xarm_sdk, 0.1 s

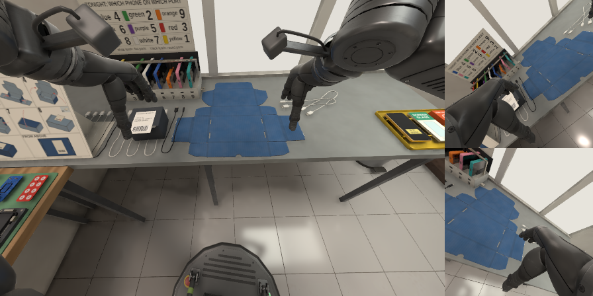R 511 -112 198, 0 0 -100, 100 0 0, 96, tips 15 -12 123, 21 106 124, 4 106 125, -13 107 122, -28 104 102. L 419 226 235, 0 0 -100, -100 0 0, 96, tips 15 12 123, 21 -106 124, 4 -106 125, -13 -107 122, -28 -104 102. Base. Head 7 40. Camera 191 12 444, 59 10 -80, 12 -99 -3
right.set_servo_cartesian([511.3, -111.9, 198.0, -179.8, 0.1, 89.9])
right.set_gripper_position(850)
right.move_thumb(14.9, -12.0, 123.1)
right.move_index(21.1, 105.6, 124.2)
right.move_middle(3.9, 106.3, 125.3)
right.move_ring(-12.6, 106.7, 121.6)
right.move_little(-28.1, 104.3, 102.2)
left.set_servo_cartesian([419.2, 226.1, 235.2, 179.9, -0.1, -89.9])
left.set_gripper_position(850)
left.move_thumb(15.1, 12.0, 123.1)
left.move_index(21.1, -105.7, 124.2)
left.move_middle(4.0, -106.2, 125.3)
left.move_ring(-12.5, -106.9, 121.5)
left.move_little(-28.1, -104.4, 102.2)
base.move(0.0, 0.0, 0.0)
head.move(7.3, 40.1)

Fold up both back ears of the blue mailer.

right.set_servo_cartesian([511.9, -113.7, 197.4, -179.8, 0.0, 89.9])
left.set_servo_cartesian([419.8, 224.1, 235.2, 179.9, -0.1, -89.9])
base.move(26.3, -46.8, 2.7)
